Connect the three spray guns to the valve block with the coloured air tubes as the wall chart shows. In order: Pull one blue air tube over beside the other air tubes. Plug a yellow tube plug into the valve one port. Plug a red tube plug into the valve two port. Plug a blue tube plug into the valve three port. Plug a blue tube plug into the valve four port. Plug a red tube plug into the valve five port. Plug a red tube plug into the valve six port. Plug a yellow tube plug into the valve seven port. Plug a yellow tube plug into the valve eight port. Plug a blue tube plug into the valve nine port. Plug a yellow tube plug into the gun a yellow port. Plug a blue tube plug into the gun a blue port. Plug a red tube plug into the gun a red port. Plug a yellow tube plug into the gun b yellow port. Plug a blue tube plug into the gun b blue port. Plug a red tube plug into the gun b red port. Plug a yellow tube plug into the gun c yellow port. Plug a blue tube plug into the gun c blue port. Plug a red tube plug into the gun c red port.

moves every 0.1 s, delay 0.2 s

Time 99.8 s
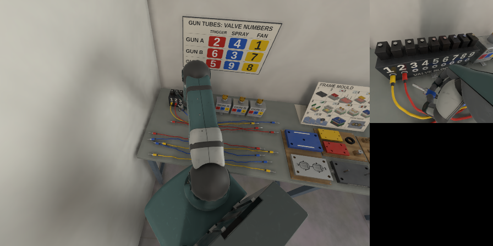C555 R487719430441580512571544555001t517534606i519557608m506545563e503589362 E463555

R498499500492521508500
R497499499492522507500
R498499499492522507500
R498499500491522506500
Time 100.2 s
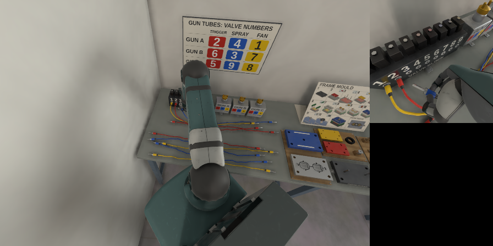C555 R486719430437575522578558525001t517534606i519557608m506545563e501589362 E463555

R497501502491522505500
R496505504492521505500
R493514511493518503500
R491522517495514502500
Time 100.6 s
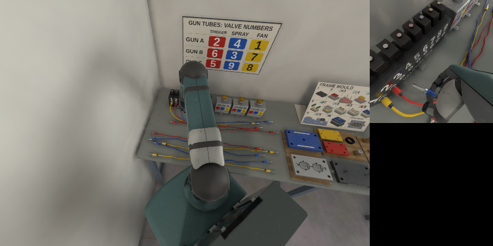C555 R485719431440573532575565493001t517534606i519557608m506545563e500591362 E463555

R491522517497508501500
R494516513498504501500
R497508507
R499503502500501500500
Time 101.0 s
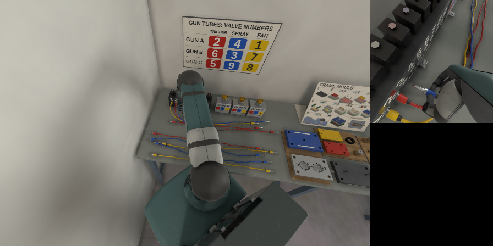C555 R482727438443574536572566479001t517534606i519557608m506545563e498603364 E463555

R500500500
hold
hold
R501500504501500500500
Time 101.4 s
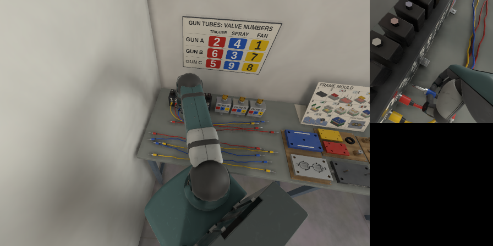C555 R481728438443574536572566478001t517534606i519557608m506545563e498604365 E463555

R502500509501501500500
R502500511
R502500511
R501500507
